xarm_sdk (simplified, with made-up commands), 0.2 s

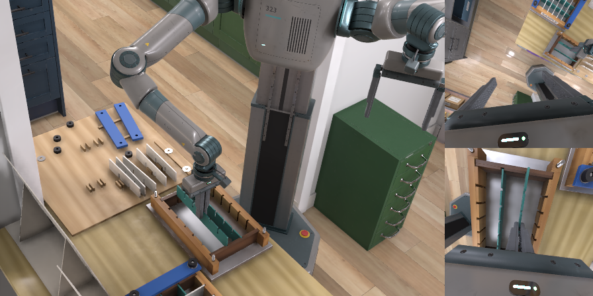R 582 -114 946, 0 -1 -100, 81 -59 0, 4. L 576 360 1454, 0 0 -100, 0 -100 0, 128. Base. Camera 1837 224 2320, -74 -17 -65, -28 96 7
right.set_servo_cartesian([582.1, -114.2, 945.6, 180.0, 0.4, 53.7])
right.set_gripper_position(23)
left.set_servo_cartesian([576.1, 359.7, 1453.5, 179.9, 0.1, 0.0])
left.set_gripper_position(850)
base.move(0.0, 0.0, 0.0)

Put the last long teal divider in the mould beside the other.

right.set_servo_cartesian([582.5, -114.2, 924.7, 179.9, 0.3, 53.7])
right.set_gripper_position(3)
left.set_servo_cartesian([576.2, 359.6, 1453.6, 179.9, 0.2, 0.0])
base.move(0.0, -0.1, 0.0)
